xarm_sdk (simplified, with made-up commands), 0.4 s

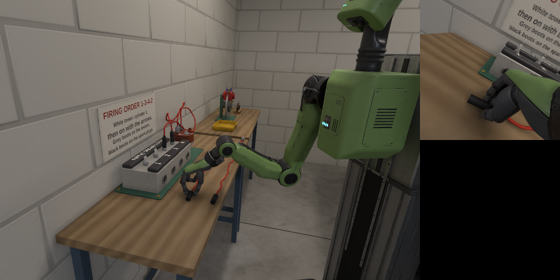R 517 -204 17, 13 11 -99, 93 -35 8, 15, tips 15 30 125, 24 61 126, 7 59 125, -10 40 66. Base. Camera 578 659 516, -14 -94 -32, -99 14 3
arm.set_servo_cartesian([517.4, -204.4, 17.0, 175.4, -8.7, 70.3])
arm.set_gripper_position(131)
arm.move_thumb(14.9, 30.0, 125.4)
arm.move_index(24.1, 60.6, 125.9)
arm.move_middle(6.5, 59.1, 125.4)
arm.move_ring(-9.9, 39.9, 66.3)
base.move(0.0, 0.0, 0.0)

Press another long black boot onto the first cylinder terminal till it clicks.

arm.set_servo_cartesian([517.9, -205.5, 13.6, 175.4, -8.5, 70.3])
arm.set_gripper_position(0)
arm.move_thumb(16.4, 45.4, 120.6)
arm.move_index(22.8, 51.5, 123.2)
arm.move_middle(6.1, 52.6, 123.0)
arm.move_ring(-9.9, 39.9, 64.3)
